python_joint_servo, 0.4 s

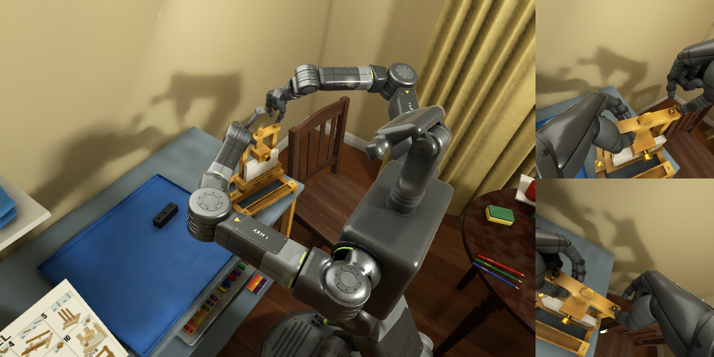R joints 116 58 -104 107 71 -77 67, 508 -293 340, 0 0 -100, 96 -27 0, 12, tips 16 28 124, 15 66 126, 6 44 75, -10 40 66, -21 39 60. L joints 95 8 -96 77 77 -35 77, 534 -187 294, -17 -62 -77, -96 26 0, 24, tips 16 -27 124, 25 -67 125, 6 -67 125, -10 -43 56, -22 -42 51. Torso joints 355. Base. Camera -33 641 1137, 35 -60 -72, -82 -56 7
right.servo_j([2.018, 1.010, -1.811, 1.874, 1.242, -1.351, 1.161])
right.gripper.move(0.012)
right.move_thumb(0.016, 0.028, 0.124)
right.move_index(0.015, 0.066, 0.126)
right.move_middle(0.006, 0.044, 0.075)
right.move_ring(-0.010, 0.040, 0.066)
right.move_little(-0.021, 0.039, 0.060)
left.servo_j([1.652, 0.134, -1.681, 1.339, 1.346, -0.614, 1.346])
left.gripper.move(0.024)
left.move_thumb(0.016, -0.027, 0.124)
left.move_index(0.025, -0.067, 0.125)
left.move_middle(0.006, -0.067, 0.125)
left.move_ring(-0.010, -0.043, 0.056)
left.move_little(-0.022, -0.042, 0.051)
torso.move(0.355)
base.move(0.000, 0.000, 0.000)

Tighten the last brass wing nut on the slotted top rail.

right.servo_j([2.041, 1.005, -1.789, 1.862, 1.270, -1.375, 1.132])
right.move_thumb(0.016, 0.027, 0.124)
right.move_middle(0.006, 0.043, 0.075)
right.move_ring(-0.010, 0.040, 0.067)
left.servo_j([1.682, 0.136, -1.650, 1.342, 1.386, -0.651, 1.327])
left.gripper.move(0.037)
left.move_thumb(0.015, -0.021, 0.124)
left.move_index(0.025, -0.073, 0.125)
left.move_middle(0.006, -0.073, 0.125)
left.move_ring(-0.010, -0.042, 0.060)
left.move_little(-0.021, -0.040, 0.054)
